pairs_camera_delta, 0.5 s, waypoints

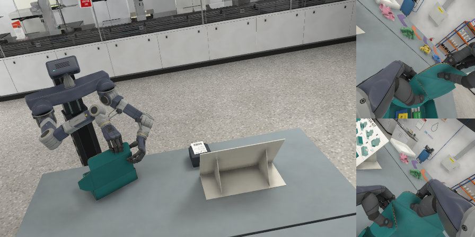R -295 160 1524, 27 91 30, 52 13 -84, 0, tips 15 36 124, 21 48 125, 5 49 123, -12 48 121, -28 51 110. L -270 208 1585, -74 62 -24, -63 -53 57, 38, tips 14 -10 124, 21 -61 126, 4 -64 125, -13 -64 122, -27 -70 109. Base. Camera 1932, -14 -86 -50

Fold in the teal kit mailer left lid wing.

R: position x=+1 y=+5 z=+2 rotation rx=-0.1 ry=+0.5 rz=+0.3 thumb thumb_x=+6 thumb_y=+41 thumb_z=-24 index index_x=-2 index_y=-21 index_z=-11 middle middle_x=+0 middle_y=-5 middle_z=-4 ring ring_x=+1 ring_y=-8 ring_z=-5 little little_x=+2 little_y=-3 little_z=-1 | L: position x=-5 y=+1 z=-2 rotation rx=+0.1 ry=+0.4 rz=+0.4 grip=-7 thumb thumb_x=+2 thumb_y=-1 thumb_z=+0 index index_x=+0 index_y=+5 index_z=-1 middle middle_x=+0 middle_y=+10 middle_z=+0 ring ring_x=+0 ring_y=+12 ring_z=+0 little little_x=-1 little_y=+11 little_z=+0 | base forward=+0 left=+0 turn_left=+0.0
